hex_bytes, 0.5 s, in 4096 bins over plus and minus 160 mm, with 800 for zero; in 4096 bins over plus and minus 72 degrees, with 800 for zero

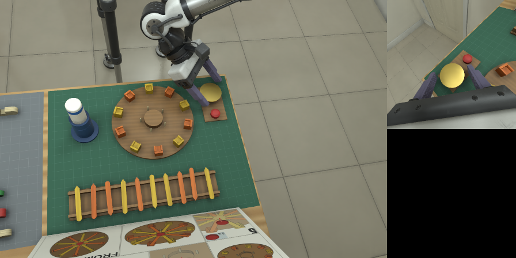R 126 664 433, 65 70 -30, -42 0 -91, 74. Camera 694, 11 90 43, 99 -12 0

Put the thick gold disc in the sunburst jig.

80080080080080080084A
